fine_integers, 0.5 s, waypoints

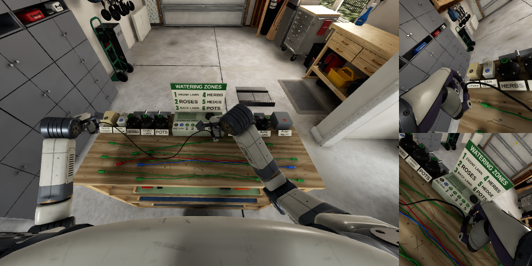R 470 -65 1040, -7 3 -100, 98 20 -6, 1, tips 21 36 106, 19 59 109, 7 45 62, -10 44 56, -22 42 51. L 523 486 1026, 19 6 -98, -85 -50 -19, 2, tips 18 -36 106, 20 -60 109, 7 -45 62, -10 -43 55, -22 -43 51. Base. Head 0 53. Camera 124 0 1523, 60 0 -80, 0 -100 0
47027,-6485,104035,-19438,-23759,268,146,2078,3551,10637,1885,5928,10890,677,4467,6246,-1001,4360,5555,-2237,4237,5071,52262,48558,102607,-25900,14900,-2055,158,1819,-3571,10610,1980,-5962,10867,693,-4495,6180,-993,-4328,5505,-2244,-4267,5050,0,0,0,-14,9256

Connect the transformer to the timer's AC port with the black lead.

52242,4465,103247,-16994,-22356,-2964,61,2390,6460,8316,2512,3192,8735,675,4515,6208,-1013,4316,5510,-2142,4183,4994,58403,52922,102416,-28055,13133,-6163,0,2128,-5408,9420,2269,-4059,9575,691,-4492,6188,-993,-4328,5606,-2169,-4255,5003,19,-28,9,-7,9255
